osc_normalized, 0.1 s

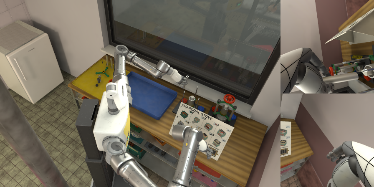R 533 -176 1255, 0 0 -100, 100 0 0, 104, tips 9 -10 133, 25 112 135, 6 113 135, -11 113 131. L 521 495 1137, 75 35 -56, -45 89 -3, 2, tips 17 -38 133, 19 -63 136, 7 -48 68, -11 -47 60. Base. Camera 285 -812 2407, -6 67 -74, 100 9 -1

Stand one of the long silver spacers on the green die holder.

[0.001, -0.002, -0.001, 0.000, 0.000, 0.000, -1.00, 0.000, 0.000, 0.000, 0.000, 0.000, 0.000, 0.000, 0.000, 0.000, 0.000, 0.000, 0.000, 0.009, -0.006, -0.030, 0.000, 0.000, 0.000, 1.00, 0.000, 0.000, 0.000, 0.000, 0.000, 0.000, 0.000, 0.000, 0.000, 0.000, 0.000, 0.000, 0.000, 0.000, 0.000]
